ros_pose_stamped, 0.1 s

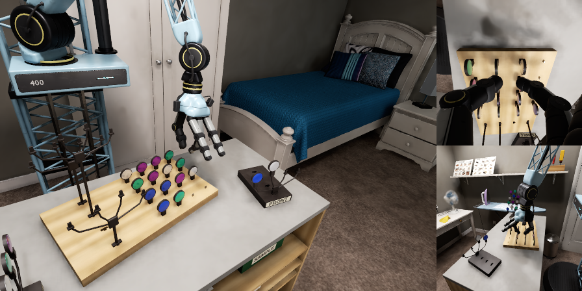R 492 320 140, 12 -12 -99, 96 25 9, 21, tips 0 -23 176, 30 124 157, 0 22 178, -30 125 157. Base. Camera 1136 -12 573, -70 50 -51, 53 84 9
pose: {position: {x: 0.4916, y: 0.3198, z: 0.1404}, orientation: {x: 0.614, y: 0.785, z: -0.009, w: 0.085}}
gripper: {position: 0.0214}
thumb: {thumb_x: 0.0000, thumb_y: -0.0231, thumb_z: 0.1758}
index: {index_x: 0.0303, index_y: 0.1244, index_z: 0.1573}
middle: {middle_x: 0.0000, middle_y: 0.0216, middle_z: 0.1781}
ring: {ring_x: -0.0303, ring_y: 0.1247, ring_z: 0.1569}
base: {forward: 0.0000, left: 0.0000, turn_left: 0.000}

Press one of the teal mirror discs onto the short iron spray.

pose: {position: {x: 0.4727, y: 0.3056, z: 0.1093}, orientation: {x: 0.600, y: 0.796, z: -0.011, w: 0.082}}
gripper: {position: 0.0222}
thumb: {thumb_x: 0.0000, thumb_y: -0.0235, thumb_z: 0.1759}
index: {index_x: 0.0303, index_y: 0.1239, index_z: 0.1580}
middle: {middle_x: 0.0000, middle_y: 0.0217, middle_z: 0.1780}
ring: {ring_x: -0.0303, ring_y: 0.1242, ring_z: 0.1575}
base: {forward: -0.0001, left: 0.0000, turn_left: 0.000}
